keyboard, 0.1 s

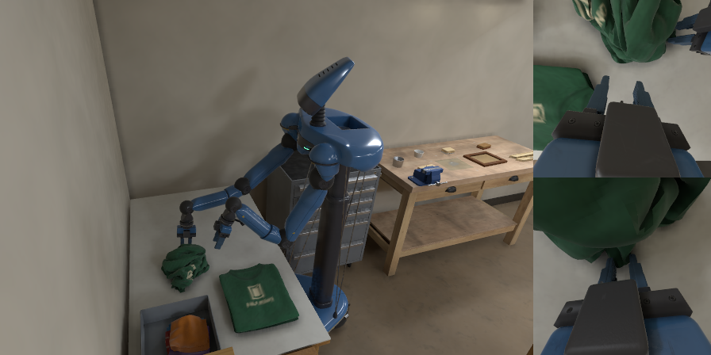R -383 1185 1387, -5 96 -28, -97 -12 -23, 26. L -204 1063 1292, -36 93 -8, -25 -1 97, 45. Base. Camera 1206, 1 48 88, 100 -3 0

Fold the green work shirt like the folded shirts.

R> x6
